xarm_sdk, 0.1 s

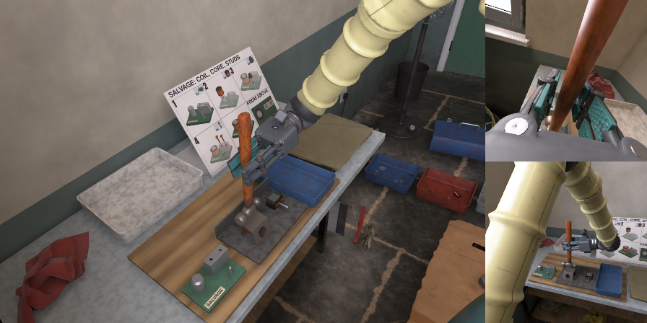R 638 105 240, -35 91 -24, 93 36 0, 29. Camera 100 297 718, 74 -26 -62, -39 -92 -8
arm.set_servo_cartesian([638.1, 105.5, 239.5, -179.3, -76.1, 110.4])
arm.set_gripper_position(223)

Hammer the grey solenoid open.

arm.set_servo_cartesian([635.4, 101.0, 157.9, -178.7, -75.4, 112.3])
